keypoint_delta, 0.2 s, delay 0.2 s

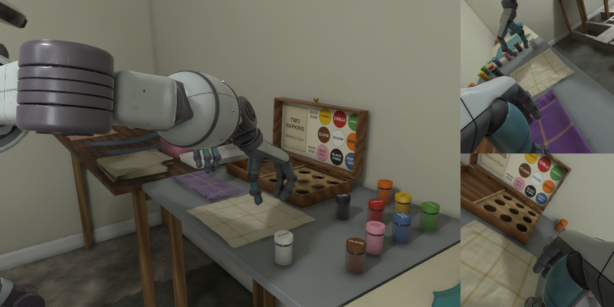R 88 398 963, -1 100 0, 86 1 52, 46, tips 21 25 153, 30 91 155, 6 92 155. L -106 420 1307, 1 100 -1, -57 1 82, 48, tips 21 -24 153, 30 -92 155, 6 -92 155. Base. Camera 497, -1 28 96, 100 4 0

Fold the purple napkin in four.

R500500500496500498504500502t500500500i500501500m500500500 L498527497495501506506499492t500505500i500495500m500495500
